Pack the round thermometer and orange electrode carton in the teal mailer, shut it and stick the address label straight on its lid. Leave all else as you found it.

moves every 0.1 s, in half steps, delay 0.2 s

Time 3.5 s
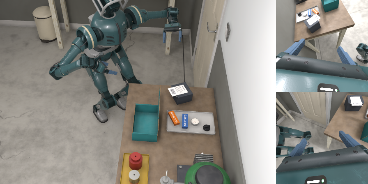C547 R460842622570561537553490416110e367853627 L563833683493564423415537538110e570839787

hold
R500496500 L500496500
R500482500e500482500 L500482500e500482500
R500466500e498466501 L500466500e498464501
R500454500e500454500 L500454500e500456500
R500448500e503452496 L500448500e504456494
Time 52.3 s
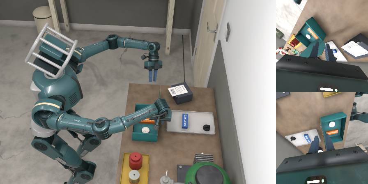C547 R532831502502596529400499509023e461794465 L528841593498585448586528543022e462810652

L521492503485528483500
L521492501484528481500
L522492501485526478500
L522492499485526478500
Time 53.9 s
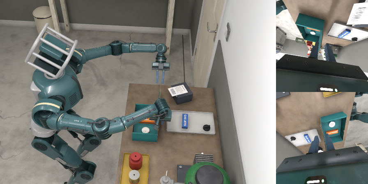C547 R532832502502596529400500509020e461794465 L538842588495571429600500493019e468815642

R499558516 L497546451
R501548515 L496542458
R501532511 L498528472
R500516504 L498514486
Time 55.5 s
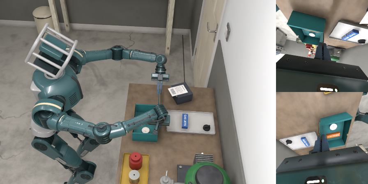C547 R532846506503595530400500508003e461801463 L537853576494571429600500492002e469821638

R500500500498500501505
L500500500500502500505
hold
L500500500500500500500
hold
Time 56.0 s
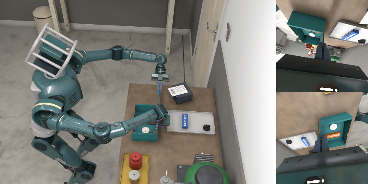C547 R532846506503595530400500508003e461801463 L537853576494571429600500491002e469821638

hold
hold
R498500501500508500500 L497500499500492500500
R496500500498518501500 L494500501500482500500e483502534
R492500502498528501500 L489500501500472500500
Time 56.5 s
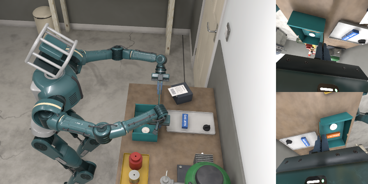C547 R532846506503595530401500511003e461801463 L537853576495571429600500494002e469821639

R490500502498534501500 L487498500500466500500
R492500502498538501500e487488477 L484498499500462500500
R493500503498538501500 L485498496500462500500
R491500504498540501500 L487498495500462500500
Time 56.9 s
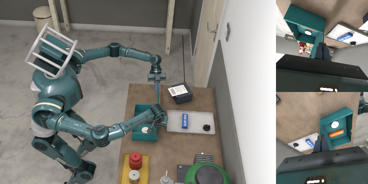C547 R531846506510595528406500534003e458799458 L534853576512571430598500518002e462822650

R491500504498538501500 L487498495500462500500
R494500505498538501500 L486498493500460500500e479482530
R494502505498540501500 L488498493500460500500
R492502506498540501500 L489498490500462500500
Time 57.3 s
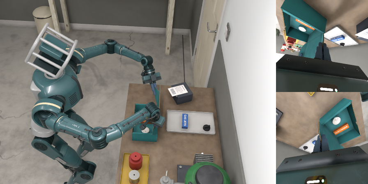C547 R529845507518595524419500559003e456798454 L531853575532571437589500545002e456820658

R492502506498538501500 L489498490501462502500
R494500507498536501500e499486503 L490498489501462502500
R495500509498538501500e502482508 L490500487500462500500
R495502509498538501500 L490500487500462500500
